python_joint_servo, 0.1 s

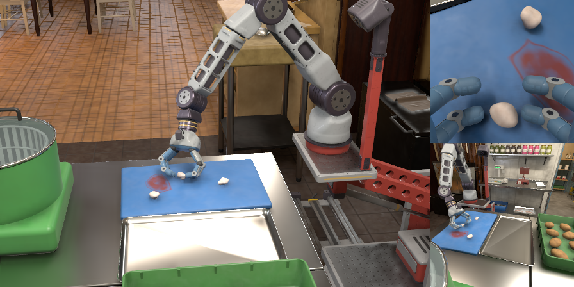R joints -14 33 111 68 31 -24, 839 259 934, 21 55 -81, 93 -36 0, 42, tips 18 -29 130, 18 29 130, -18 29 130, -18 -29 130. Torso joints 407. Camera 900 1768 1776, -10 -90 -43, -99 12 -1
arm.servo_j([-0.237, 0.582, 1.939, 1.183, 0.550, -0.420])
arm.gripper.move(0.042)
arm.move_thumb(0.018, -0.029, 0.130)
arm.move_index(0.018, 0.029, 0.130)
arm.move_middle(-0.018, 0.029, 0.130)
arm.move_ring(-0.018, -0.029, 0.130)
torso.move(0.407)

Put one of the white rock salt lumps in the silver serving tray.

arm.servo_j([-0.237, 0.593, 1.940, 1.201, 0.545, -0.441])
